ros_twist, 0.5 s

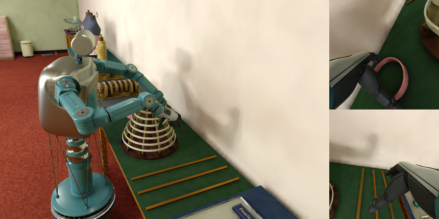R 618 -316 313, 8 31 -95, 99 -11 5, 70, tips 15 -12 123, 15 101 125, 6 43 74. L 637 298 16, 0 0 -100, -99 17 0, 96, tips 15 31 112, 21 -124 112, 4 -124 113. Base. Camera 566 -1423 950, 1 90 -44, 100 0 4

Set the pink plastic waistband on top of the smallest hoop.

right_twist: {linear: {x: 0.000, y: 0.000, z: 0.000}, angular: {x: 0.00, y: 0.00, z: 0.00}}
right_gripper: {position: 0.070}
right_thumb: {thumb_x: 0.000, thumb_y: 0.000, thumb_z: 0.000}
right_index: {index_x: 0.000, index_y: 0.000, index_z: 0.000}
right_middle: {middle_x: 0.000, middle_y: 0.000, middle_z: 0.000}
left_twist: {linear: {x: 0.001, y: 0.000, z: -0.004}, angular: {x: 0.00, y: 0.00, z: 0.00}}
left_gripper: {position: 0.096}
left_thumb: {thumb_x: 0.000, thumb_y: -0.018, thumb_z: 0.009}
left_index: {index_x: 0.000, index_y: 0.018, index_z: 0.012}
left_middle: {middle_x: 0.000, middle_y: 0.017, middle_z: 0.011}
cmd_vel: {linear: {x: 0.000, y: 0.000}, angular: {z: 0.000}}
